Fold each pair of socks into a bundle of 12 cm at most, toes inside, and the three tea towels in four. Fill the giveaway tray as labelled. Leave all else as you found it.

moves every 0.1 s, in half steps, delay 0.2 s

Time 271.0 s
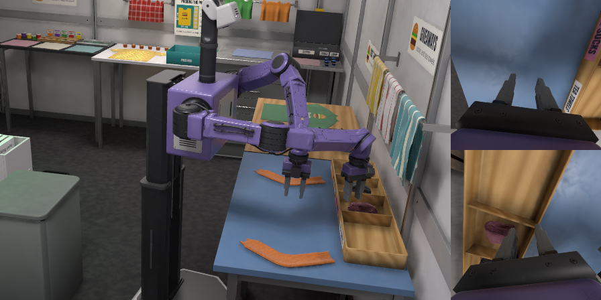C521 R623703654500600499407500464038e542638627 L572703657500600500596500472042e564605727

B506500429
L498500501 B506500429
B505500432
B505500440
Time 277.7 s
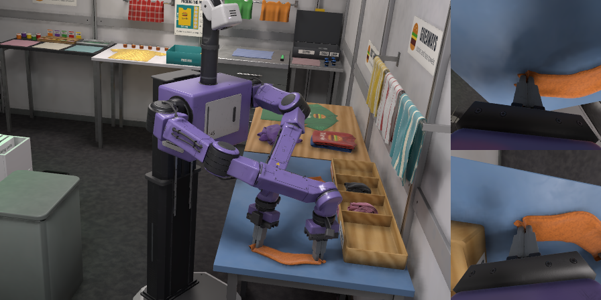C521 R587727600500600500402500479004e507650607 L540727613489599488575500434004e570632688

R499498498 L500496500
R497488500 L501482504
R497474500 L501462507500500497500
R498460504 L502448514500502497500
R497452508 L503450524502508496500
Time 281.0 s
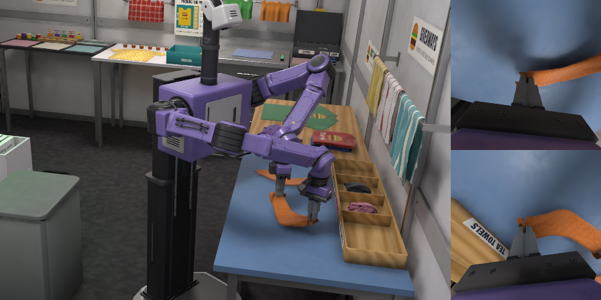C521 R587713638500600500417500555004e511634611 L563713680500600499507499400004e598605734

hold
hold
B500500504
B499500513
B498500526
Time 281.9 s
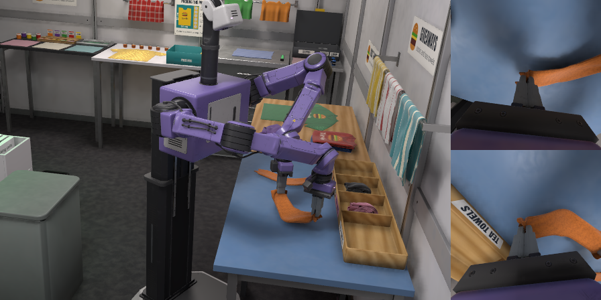C521 R593713648500600501412500548004e518634614 L566713687500600500516500401004e597605743

B496500571
B495500576
B494500579
R499498503 B494500581
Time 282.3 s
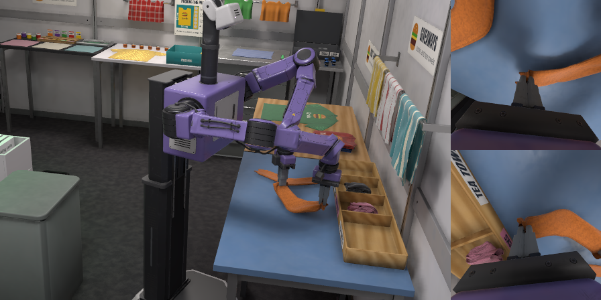C521 R604713675500600501404499528004e540634627 L568713708500600500537500407004e585605771

B495500581
B495500579
B495500575
B495500570
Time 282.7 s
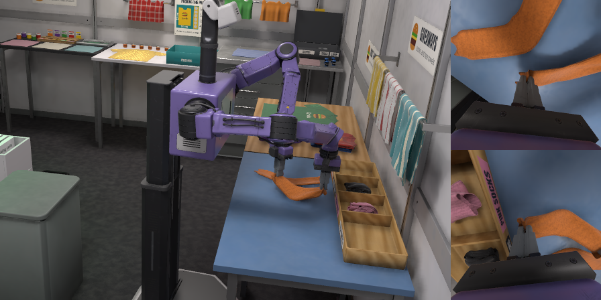C521 R608713706500600500400500505004e557634644 L566713730500600500558500418004e568605795

B496500563
R500500498 B496500555
B497500546
B498500535
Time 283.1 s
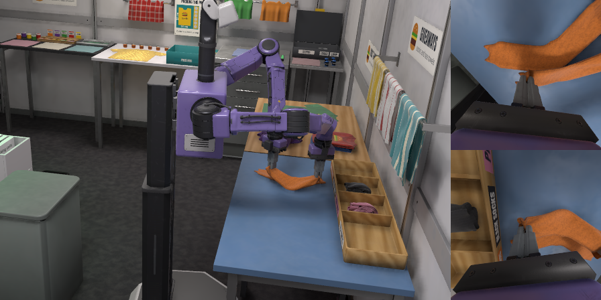C521 R606713731500600500401500486004e568634660 L561713746500600500572500431004e550605810

R500500496 B499500524
L502500498 B499500512
R500500496 L502500496
hold
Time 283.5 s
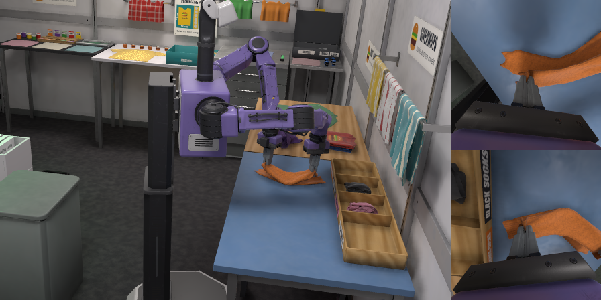C521 R605713741499600500402500478004e572634667 L558713752500600500577500436004e543605815

hold
hold
hold
R500504500 L500504502
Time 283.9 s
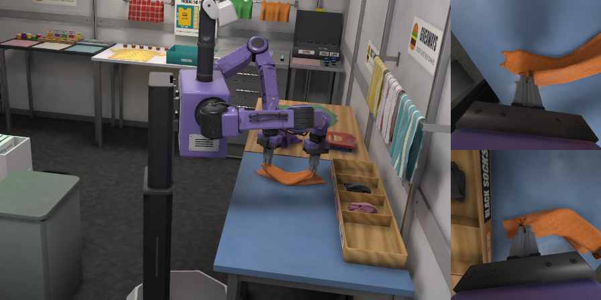C521 R605713741500600500402500478004e572634667 L558713752500600500577500437004e543605815

R502510500 L502510502
R504518502500502500500 L504518504
R505524507 L505524507500502500500
R505526509 L505526509
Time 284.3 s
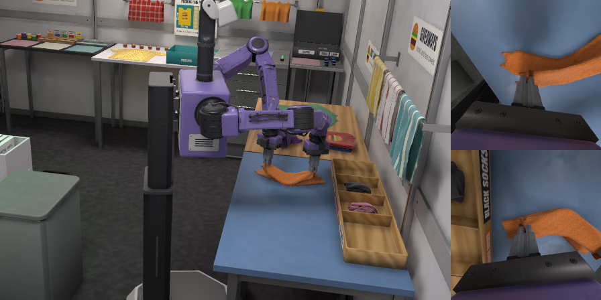C521 R605715741499600500402500478004e572635668 L558715752500600500577500436004e543606815

R505526509498502498500 L503526508500502500500
R503526508 L503526510
R503526510 L503526510
R503526510 L503526512
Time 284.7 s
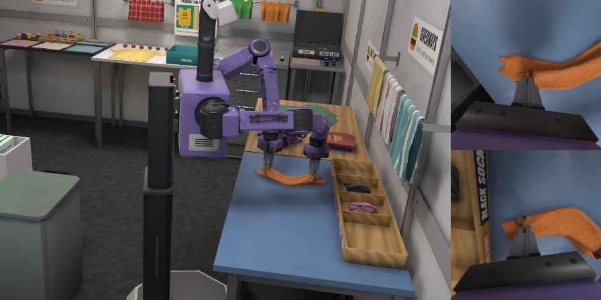C521 R606720742500600500402500480004e572637671 L559720754500600500577500436004e545609815

R503524512 L503524512
R503522512 L503522512
R503520510 L503520510e503516508
R503516508 L503514508
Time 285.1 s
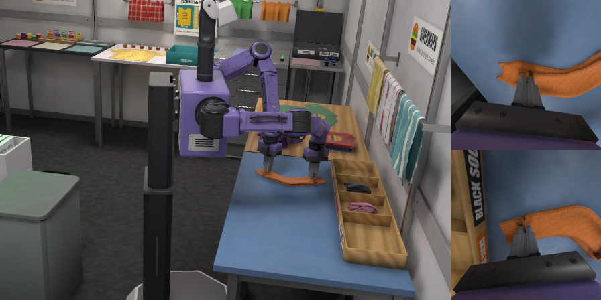C521 R606724744500600500402500480004e571640674 L560724756500600500576500435004e546611815

R501512506 L501510508
R502506504 L502506504
hold
hold
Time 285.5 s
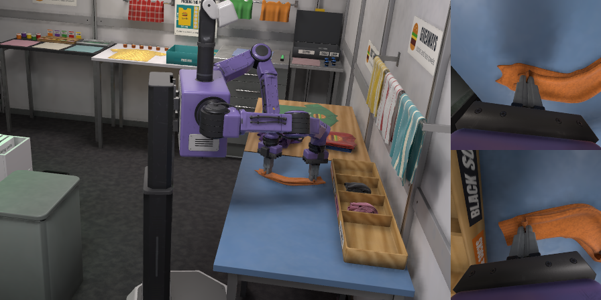C521 R607726746500600499402500480004e571642676 L560726758500600500576500435004e546613816

hold
R504502502502500500506 L496502504500500500507
R506504503502500500513 L493504505500500500515
R508502503 L491502507
R508502501500500500507 L493500507500500500508
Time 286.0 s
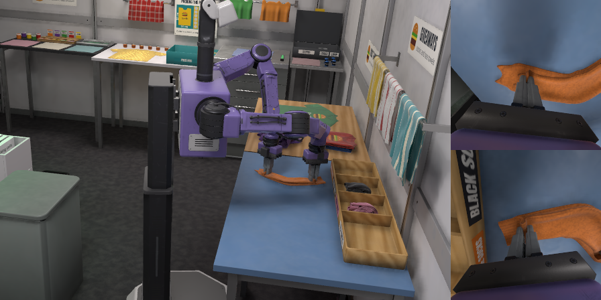C521 R607727746500600500402500480017e571642676 L560727758500600500576500435019e546613817

R510500501 L493500507
R510502501500500500507 L493502507500500500507
R510500501 L491502507
R510502501500500500507 L491500507500500500508
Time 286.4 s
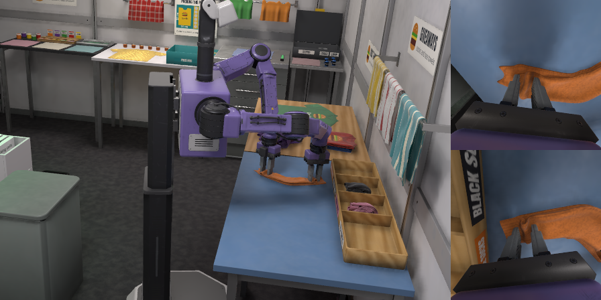C521 R609727746500600500402500480031e570643677 L558727759500600500576500436034e545613818

R510500501 L491500507
R508500503 L491500505
hold
R504500500
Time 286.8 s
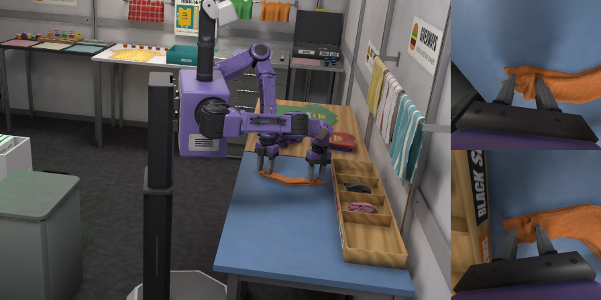C521 R610727747500600500402500480038e570644678 L557727760500600500576500435042e544613819

hold
hold
hold
R498486500e503496494
R496468498e505484488
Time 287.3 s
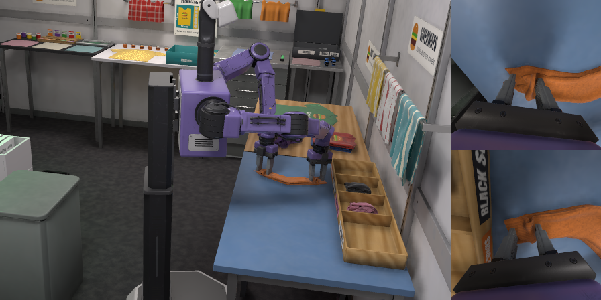C521 R611727747500600500402500480038e570644679 L556727761500600500576500436042e544612819

R493444491500502500500e508470475
R488430481500506500500
R483430462500512500500
R479438446500518500500
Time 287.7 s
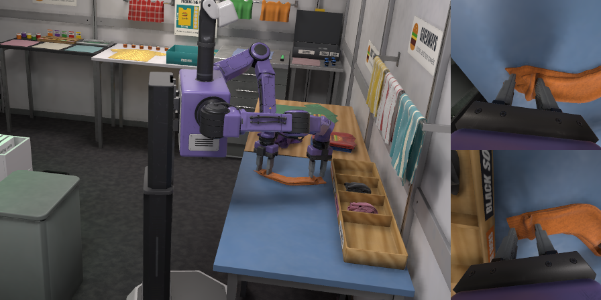C521 R610720746500600500402500480038e571641677 L556727761500600500576500436042e544612819

R476450433498520502500
R475458427498520502500e499458422 L500500500
R473464423498518502500
R473468421500518502500
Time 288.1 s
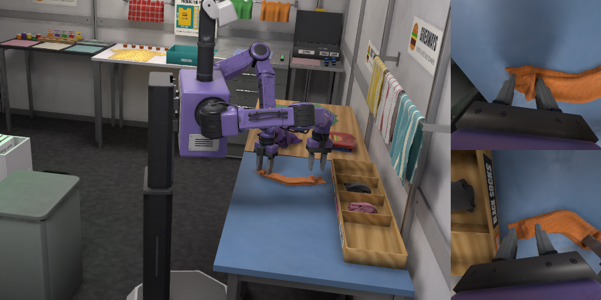C521 R607710736501600500400501490038e572631665 L556727760500600500576500436042e544612819

R474472417500518502500
R472474417500518502500
R472476417498520502500e477474422
R469478419498524502500
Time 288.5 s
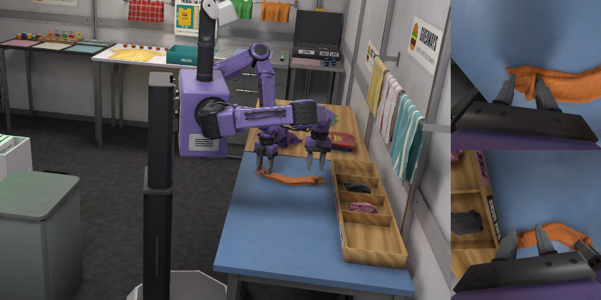C521 R602704722501600500400501502038e571624650 L556727761500600500576500436042e544612819

R469480419500528502500
R472480417500530502500
R472480417500530502500e459482424
R470480417498530502500e457488426
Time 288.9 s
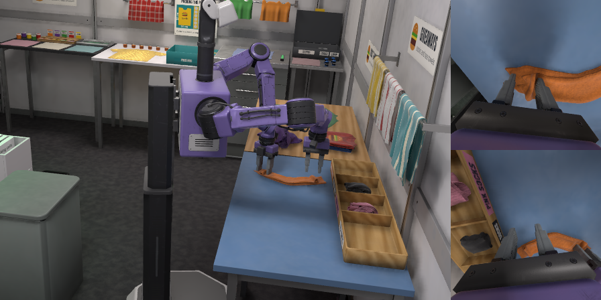C521 R597699706501600500402501519038e564618633 L556727761500600500576500436042e544612819

R470482417498530502500
R470484417498530502500
R470488417500528502500
R470490417500528502500
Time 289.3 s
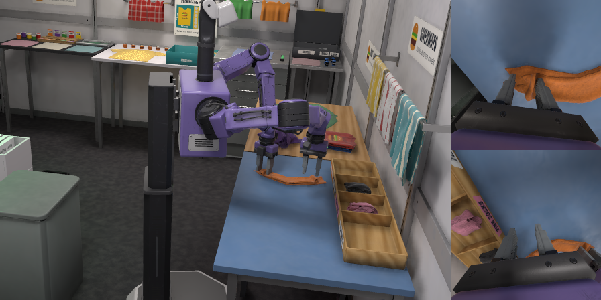C521 R592696691501600500407501536038e556616619 L556727761500600500576500436042e544612819

R471492423500526502500
R476494431498524500500e447516445
R481496446498518500500
R486498460498514502500
